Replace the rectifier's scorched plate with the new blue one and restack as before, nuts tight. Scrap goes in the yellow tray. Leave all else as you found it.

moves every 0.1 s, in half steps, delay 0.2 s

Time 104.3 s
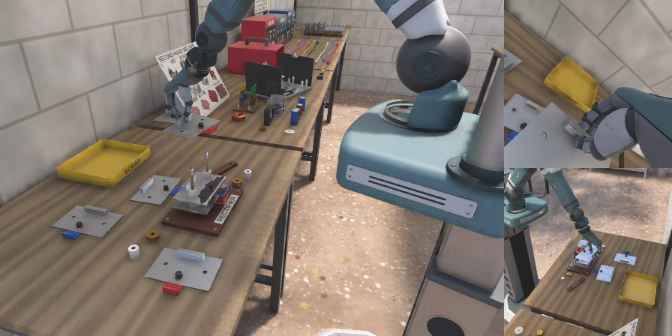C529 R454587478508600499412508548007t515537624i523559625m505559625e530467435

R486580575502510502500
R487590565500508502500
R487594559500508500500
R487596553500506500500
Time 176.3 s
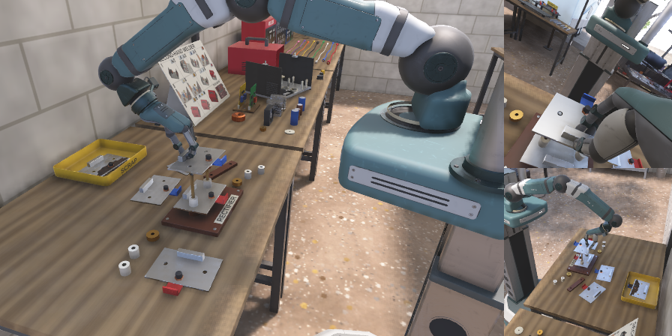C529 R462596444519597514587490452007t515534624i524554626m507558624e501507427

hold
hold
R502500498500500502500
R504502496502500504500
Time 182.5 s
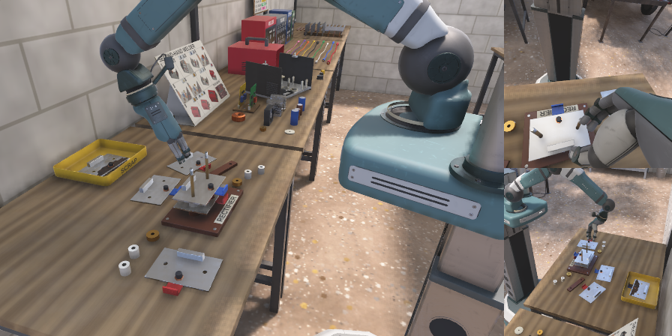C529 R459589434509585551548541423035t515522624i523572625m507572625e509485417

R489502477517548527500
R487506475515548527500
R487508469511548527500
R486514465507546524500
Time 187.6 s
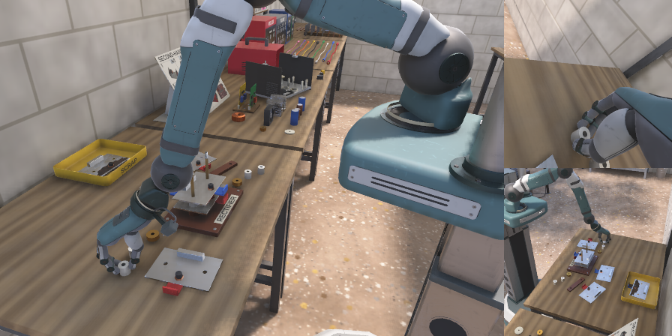C529 R438631383499600504402500482013t516534624i524562625m506561625e502498395

R519430531500506498500
R532428552500510500500
R541432566500512500500t501512497
R543434572500514500500t501513496i498493498
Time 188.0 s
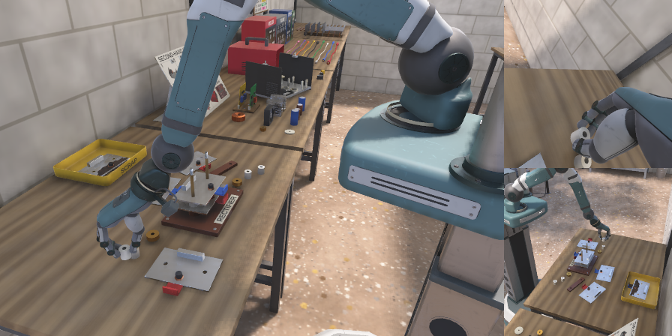C529 R440620386500600504401500483014t515533624i524562625m506561625e507488397

R542434574500516500500t501515495i498492497m500493497
R542434576500516498500
R544434578500516498500t501515495
R544436578500516498500
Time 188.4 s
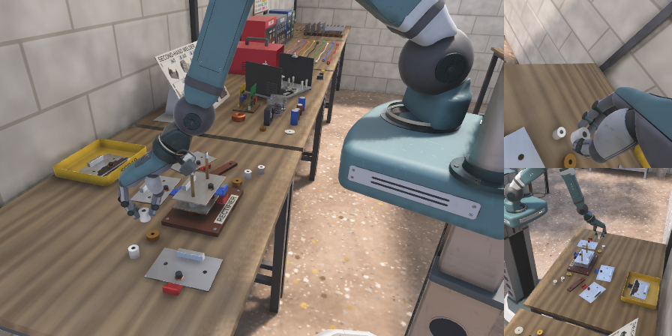C529 R448606400499600503400499493013t515533624i524562625m506560625e516474404

R546442580500518500500
R548454584500520500500
R546472582500520500500
R541490572500518498500
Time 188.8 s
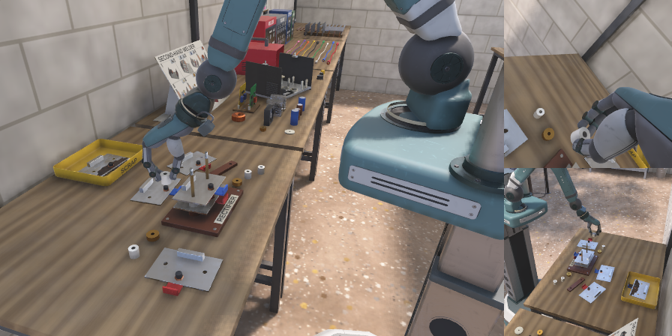C529 R458593415500600504400500506013t515533624i524562625m507560625e528463411

R527506553500512498500
R516518533500508500500t501510497i499494499m499495498
R507520516
Rm500495498
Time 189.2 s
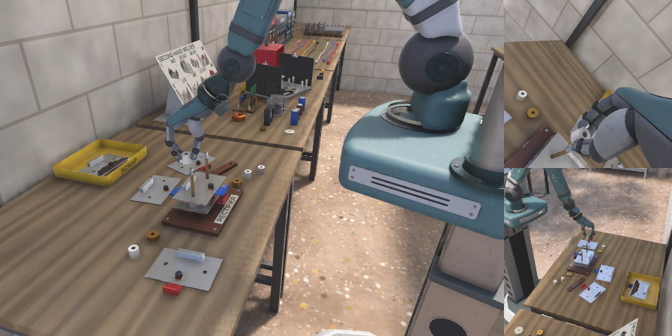C529 R466590429501600503402500518013t515533624i524562625m507560625e535459416

hold
hold
R502504502498504502500
R502510504496508506500
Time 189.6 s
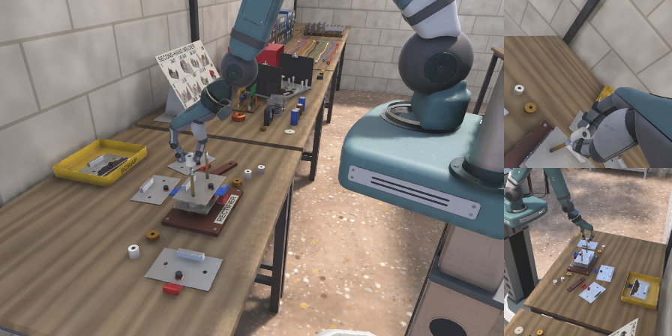C529 R467592431500600503402500520014t516533624i524562626m506560625e533461417

R502512502496508506500
R502514502498504504500
R502514500
R500512500
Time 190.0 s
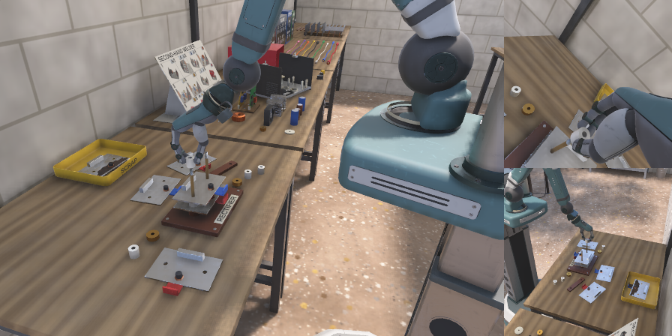C529 R467594431498600501403498524014t516533624i524562626m507560625e532461418

hold
R500502500
hold
hold
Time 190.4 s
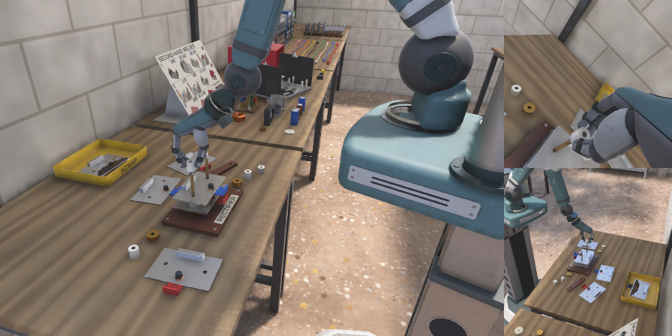C529 R467596431497600501403497524014t516533624i524562626m507560625e530463419

R500516500
R500532500
R500548500
R500556500
R500558500
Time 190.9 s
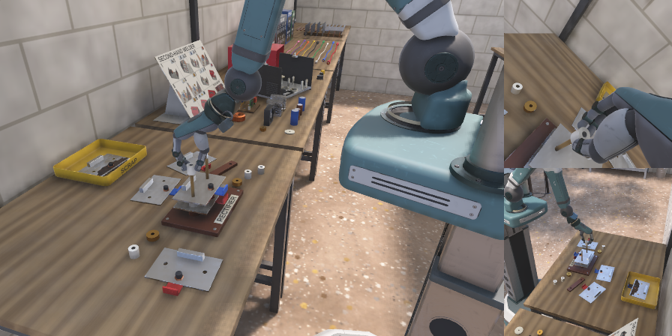C529 R467599431497600501403497524014t516533624i524562626m507560625e527465419

R500556500
R500544500
R500530502
R500514502
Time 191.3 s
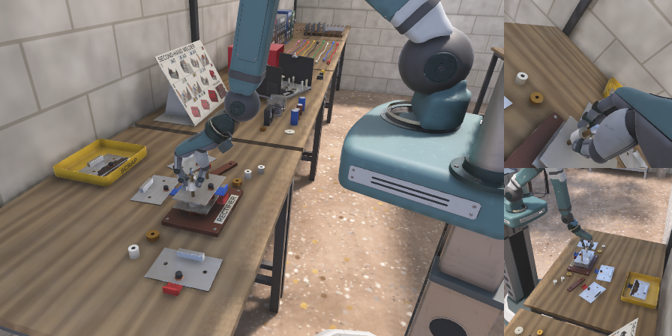C529 R467611431497600501403497524014t516533624i524562626m507560625e518474422

Rt499511497i499493498
hold
hold
Rt500506498i499497499m500498499
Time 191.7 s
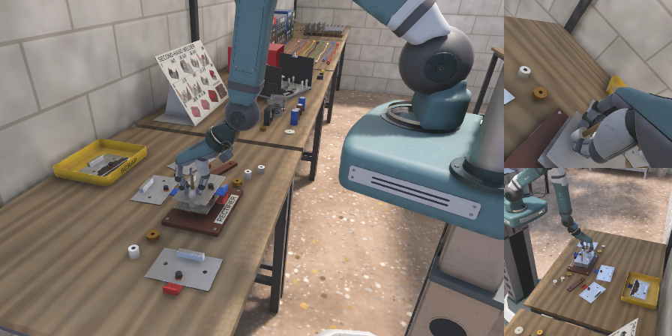C529 R467615431497600501403497524014t516533624i524562626m507560625e516477422

Rt501500500i500501500m500499500
Rt500498500i500502500m500502500
Rt500496500i500504500m500504500
Rt500490500i500510500m500511500
Rt500491500i500508500m500510500
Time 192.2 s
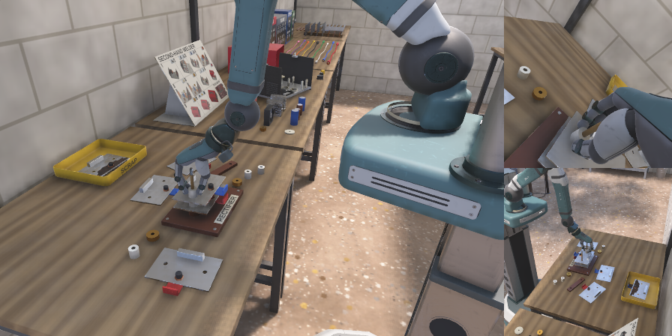C529 R467615431497600501403497524017t516531625i524563626m507561625e516477422

Rt500494500
hold
hold
hold
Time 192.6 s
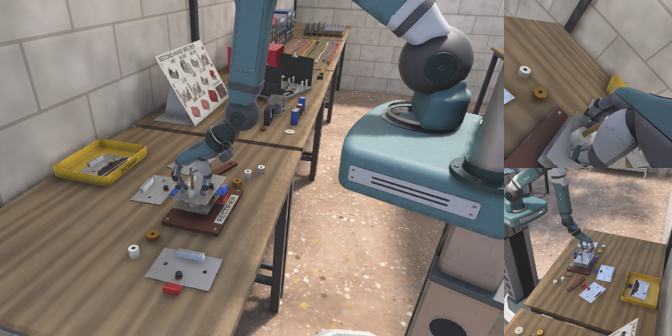C529 R467615431497600501403497524035t515522625i524572626m507571625e516477422

R500492500
R500478500
R502456500
R502434500
R502420502
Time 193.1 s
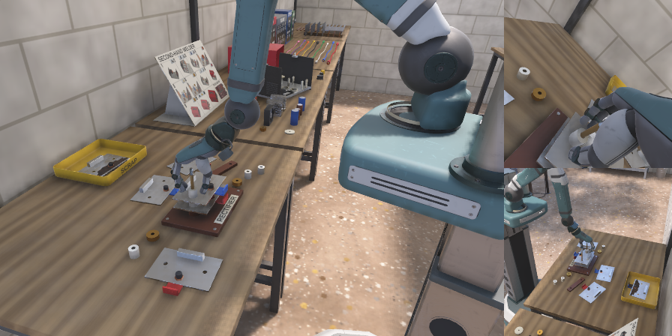C529 R467613431497600501403497524036t515521625i524572626m507572625e517476422

R504420504500502500500
R511434517500506500500
R524456533498510498500
R537480554498516498500
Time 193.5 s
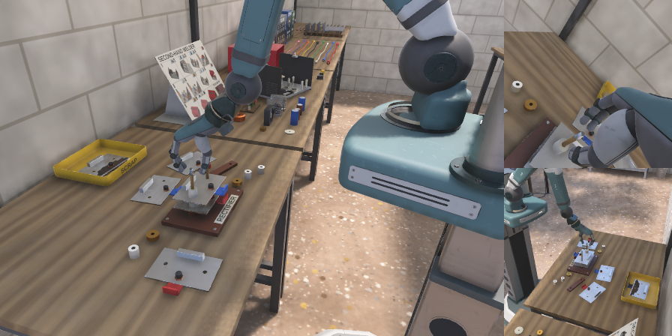C529 R467598431497600501403497525036t515521625i524572626m507572625e528464419

R553500573500522498500
R560516583500524498500
R564526587500526498500
R562534587500528498500
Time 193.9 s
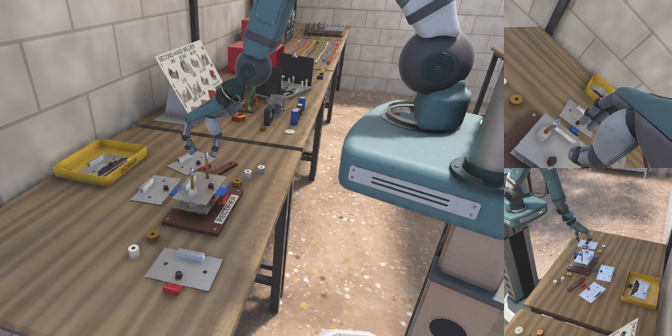C529 R474593441498600501406498535036t515521625i524572626m507572625e536460422

R562542587500528498500
R562544587500528498500
R562544587500526498500
R562544585500526500500
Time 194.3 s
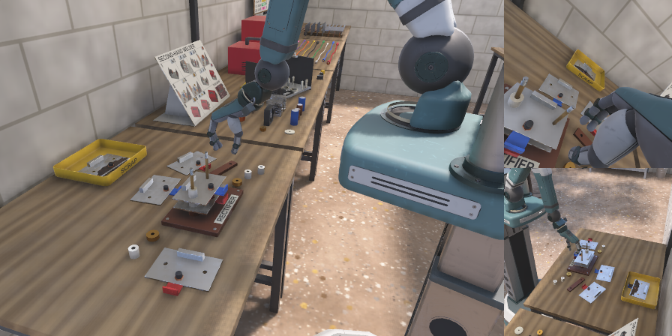C529 R487599458499600500415499552036t515521625i524572626m507572625e536463433

R564546585500528500500
R562544585500526500500
R560544583500524498500
R551548569500520498500
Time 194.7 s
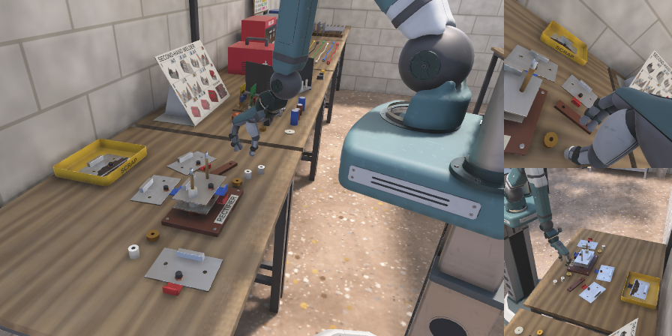C529 R499609474500600500427500568036t515521625i524572626m507572625e536470446

R538554548502514500500
R523554529502508500500
R511544513
R504528504
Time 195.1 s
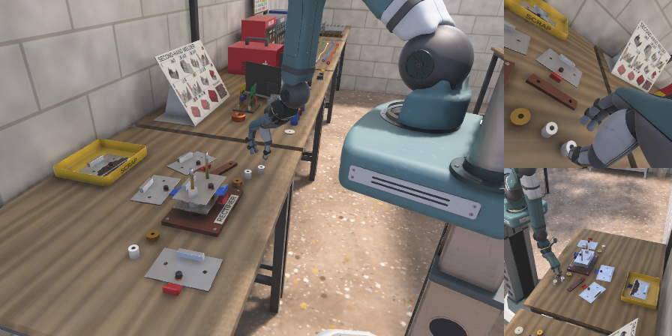C529 R509619488500600500437500578036t515521625i524572626m507572625e537479458

hold
hold
R500500500
hold
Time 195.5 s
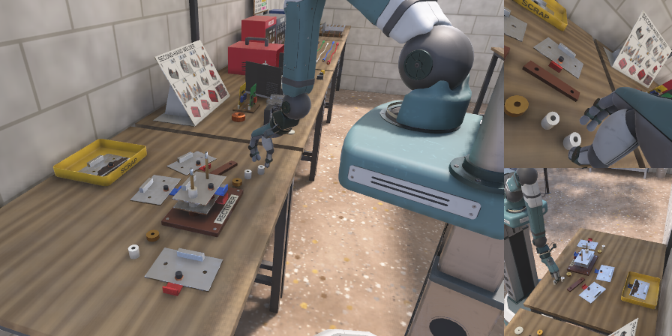C529 R510625489500600500438500579036t515521625i524572626m507572625e536485463

R500508500
R500518500
R500526500
R500528500
R502522500
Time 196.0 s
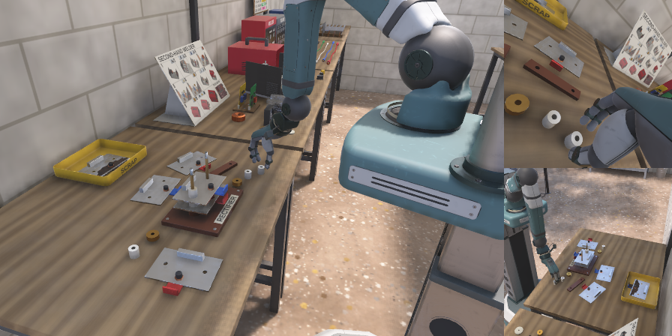C529 R510627489500600500438500579036t515521625i524572626m507572625e535486463

hold
R500502500
hold
hold
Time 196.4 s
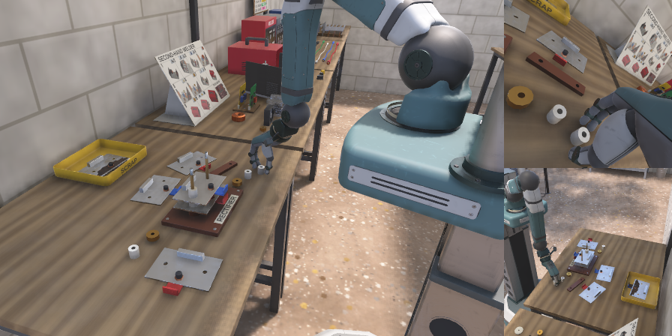C529 R510631490500600500438500579036t515521625i524572626m507572625e534491465

Rt500506500i500494500m500495500
hold
Rt500506500i500494500m500495500
Rt500505500i500494500m500495500
Rt500504500i500494500m500495500
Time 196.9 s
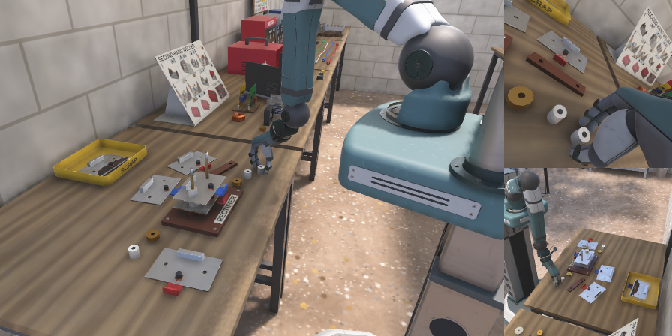C529 R510631489500600500438500579028t515525625i524568626m507569625e534491465

Rt500504500i500493500m500495500
Rt499504500i500493500m500495500
Rt499500500i500499499m500495500
Rt500504499i499497499m500499500
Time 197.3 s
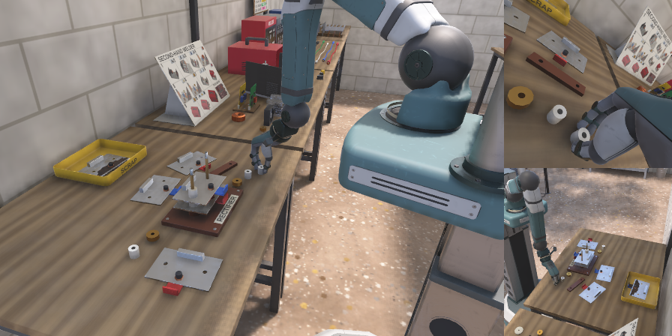C529 R510631489500600500438500579017t516530625i524561626m507563625e534491465

Rt502511497i499495498m499497498
Rt502514496i499493498m499496497
hold
R500490500i498492498m500495498
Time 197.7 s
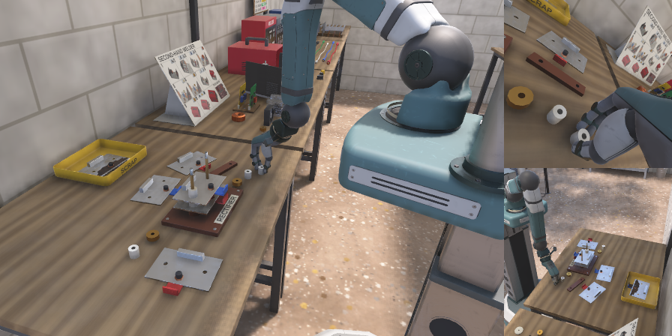C529 R510631489500600500438500579015t515530625i524559626m507561626e534491465

R500476500
R494454496500498500500
R485434485500494500500
R468422466500488500500
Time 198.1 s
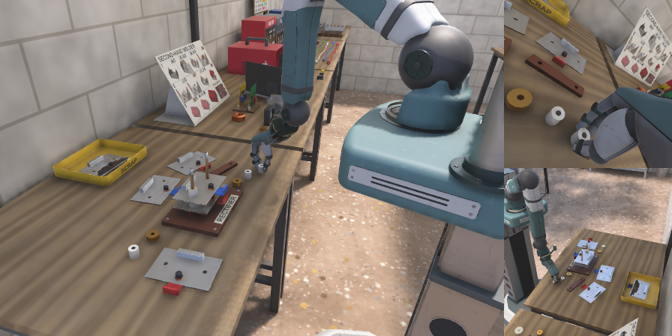C529 R510629490500600500438500579013t515532624i524559626m506561625e535488464

R450420450500482500500
R439424439500478500500t502512496
R433424435498476500500t502514496i498491497m500495498
R433424433498476500500t502515495i498490496m500494497
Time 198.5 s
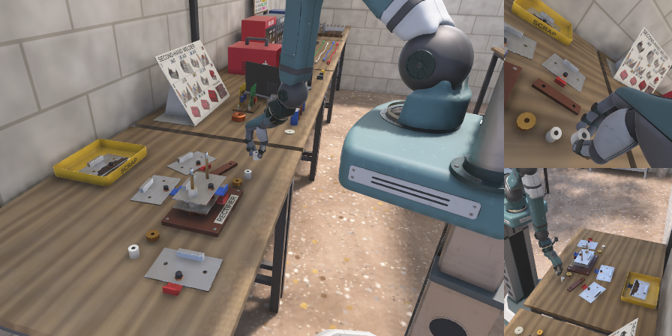C529 R504614484500600500432500574013t515532624i524559626m506560625e537475454

R433424433500476500500t502516495
R431430431500476500500
R427440426498476500500m500494498
R427458428498476500500
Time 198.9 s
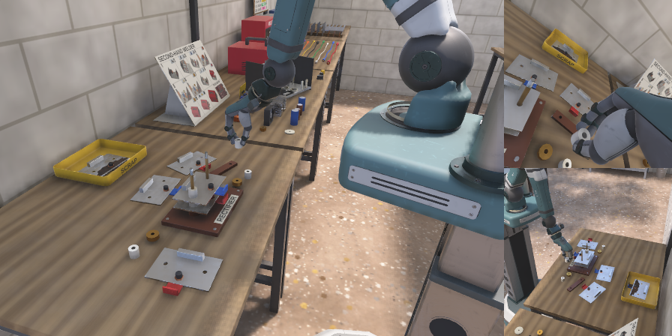C529 R491599471500600501421500561013t515532624i524558626m506560624e539463438

R433478435500478500500
R448500447500484500500
R470516466500490502500
R485520483t503511497i498493498m500496499
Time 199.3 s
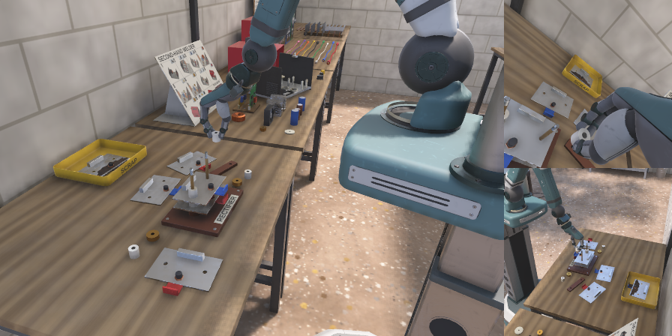C529 R477589457501600501412500547013t514532624i524558626m507560625e540458427

hold
hold
Ri498492497m499495498
hold
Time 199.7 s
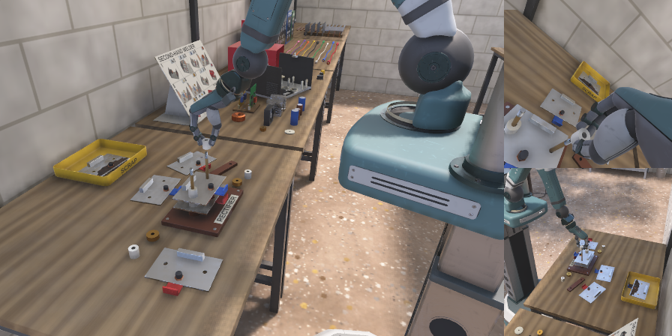C529 R473592453500600500410500543013t515532624i524559626m507561625e536461427

R500502500498502502500
R500506498498506506500
R500510498498508508500
R502512498498506506500
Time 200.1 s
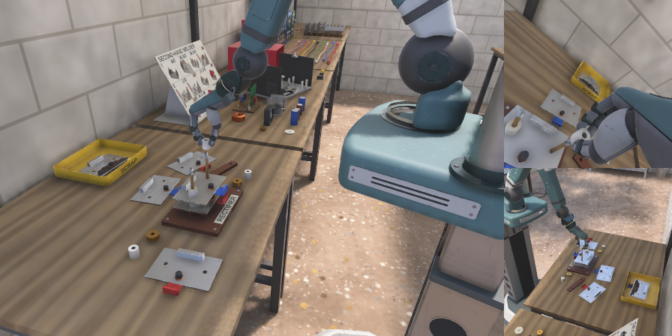C529 R473592453500600500410500543013t515532624i524559626m506560625e536461427

R502514500
R500514500500502502500
R500510500
hold
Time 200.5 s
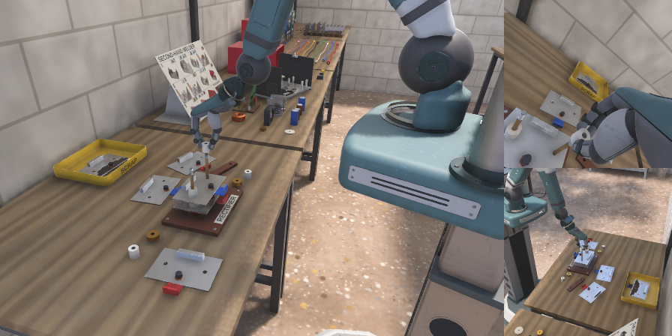C529 R473595452496600499412497547013t515532624i524559626m506560625e534462428

hold
R500500500
hold
R500508500
R500522500
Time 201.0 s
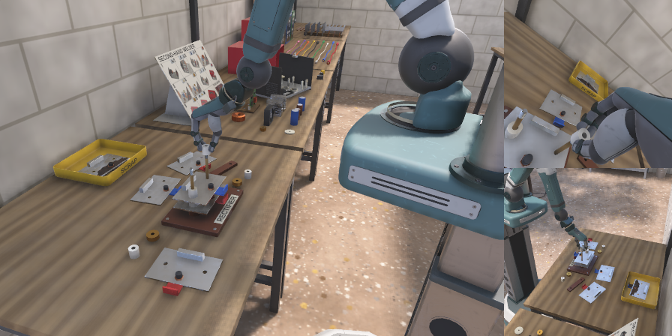C529 R473596452495600499412496547013t515532624i524559626m506560625e533463428

R500540500
R500552502
R500558500
R500558500
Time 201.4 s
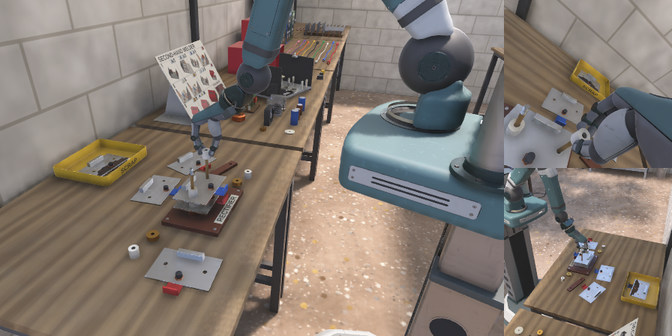C529 R473600452495600499412496547013t515532624i524559626m506560625e530466430

R500550500
R500538500
R500522500
hold
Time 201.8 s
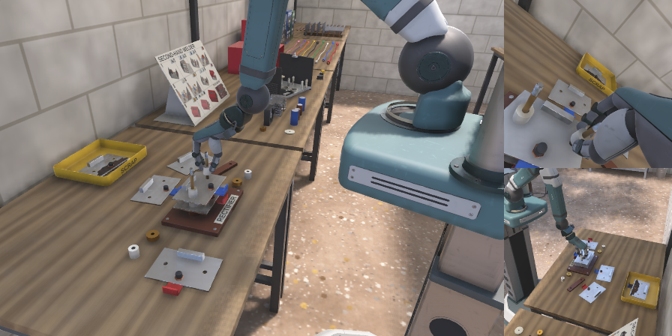C529 R473612452495600499412496547013t515532624i524559626m506560625e522475434

hold
hold
Rt500506499i499496499m500498499
Rt500501500i500499500m500499500
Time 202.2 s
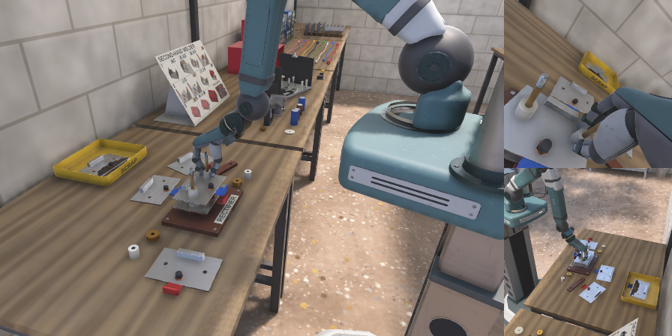C529 R473615452495600499412496547013t515532624i524559626m506560625e520477435

Rt500498500i500502500m500502500
Rt500496500i500504500m500504500
Rt500491499i500512499m500510499
Ri500511499m500509500
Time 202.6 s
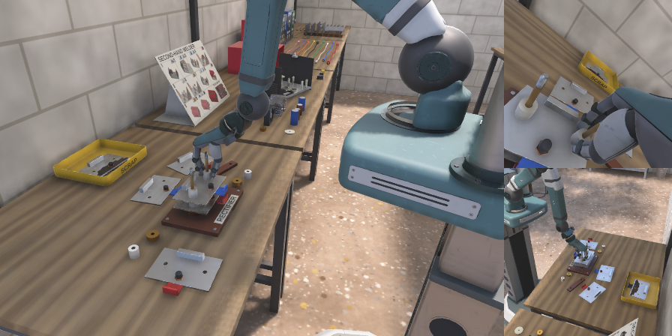C529 R473615452495600499412496547016t515530625i524560626m506561625e520477435

Rt500497500i500507499m500505500
Ri500501500
R500492500m501500500
R500480500
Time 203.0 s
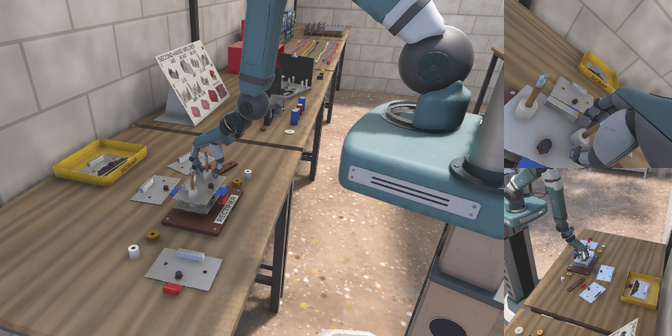C529 R473615452495600499412496547034t515522624i524571625m506570625e520477435

R500456500
R500432500
R500418502
R500418504
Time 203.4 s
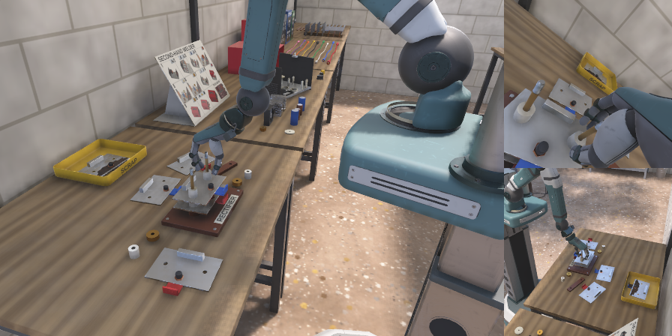C529 R473610452495600499412496547032t515523624i524570625m507570625e523474433

R491434518500500498500
R482460535500502494500
R471486559500504492500
R462506580502504490500
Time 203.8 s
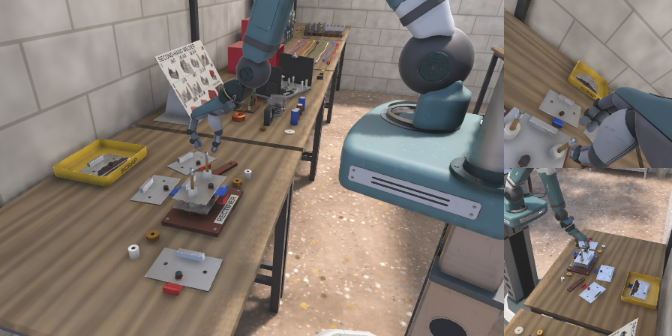C529 R472594454495600499412496547032t515523624i524570625m507570625e534463428

R457524592502506492500
R457536594500506494500
R457546592500506494500
R460550590500506496500
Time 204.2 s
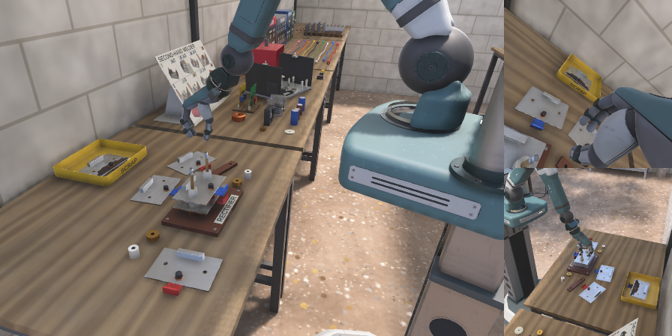C529 R465595468501600500413501550032t515523624i524570625m507570625e531467434

R460554590502506498500
R461554592502506498500
R462554590500506496500
R462552586
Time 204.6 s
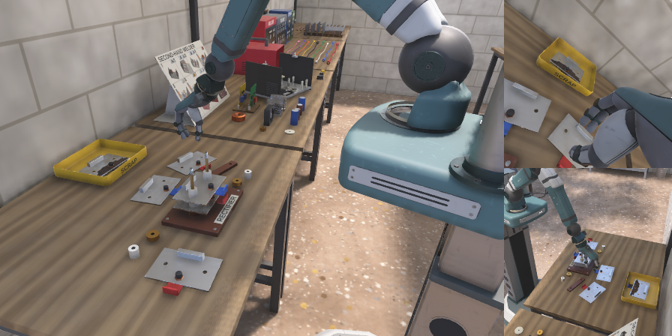C529 R456605487505600500416505554032t515523624i524570625m507570625e523480445

R466556572502504498500
R477562553
R488560531
R495548514
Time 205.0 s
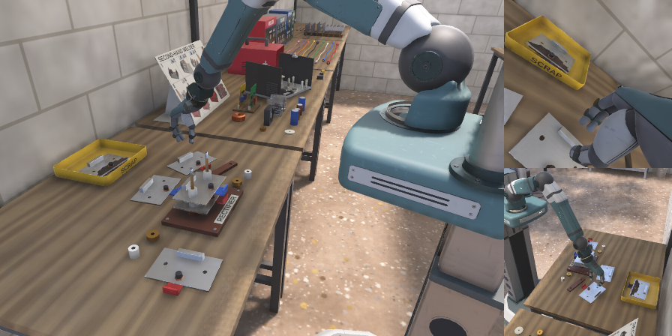C529 R449616504508600499418507557032t515523624i524570625m507570625e518497454

R498530504500500500500
R500512500
hold
hold
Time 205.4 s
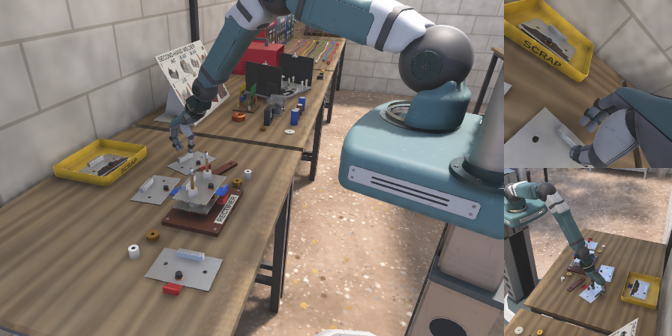C529 R447626508509600499418507557032t515523624i524570625m507570625e516507457

R500512498
R500526496502498500500
R500532496
R500528498
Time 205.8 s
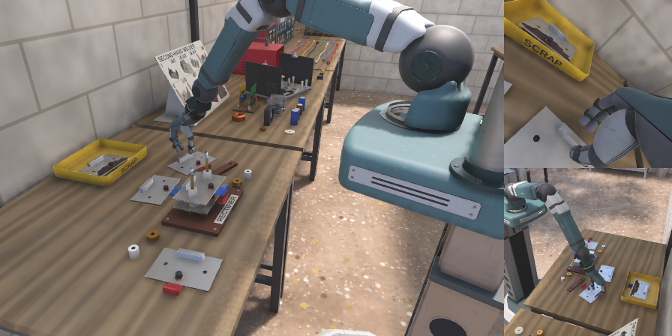C529 R447627508509600499418507557032t515523624i524570625m507570625e516508457

R500516500
hold
hold
hold
